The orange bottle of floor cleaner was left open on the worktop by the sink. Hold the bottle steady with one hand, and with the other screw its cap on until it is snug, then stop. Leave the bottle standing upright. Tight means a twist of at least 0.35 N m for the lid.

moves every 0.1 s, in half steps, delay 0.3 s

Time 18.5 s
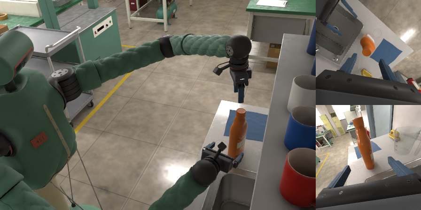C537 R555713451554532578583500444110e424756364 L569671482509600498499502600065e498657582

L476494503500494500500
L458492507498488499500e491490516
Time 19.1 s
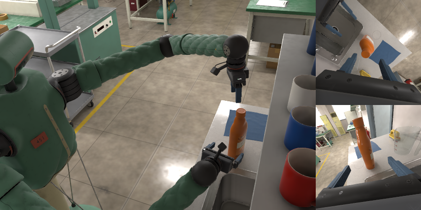C537 R555713451553532578583500444110e424756364 L564671482510599498493503600065e494654588

L438500509486476472500
R499496497 L458498507490484481500
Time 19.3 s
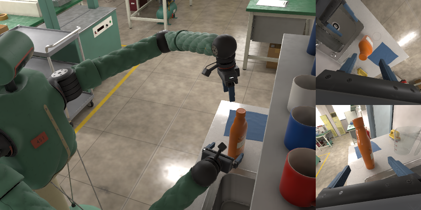C537 R555714451553532578583500444110e424756364 L558671484519598496485507599065e491654593

L478498502494492490500
hold
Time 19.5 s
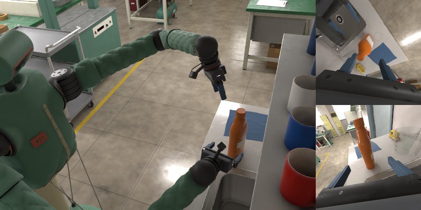C537 R555713451553532578583500444110e424756364 L548670486535593492475517595065e485656603

hold
L496496500
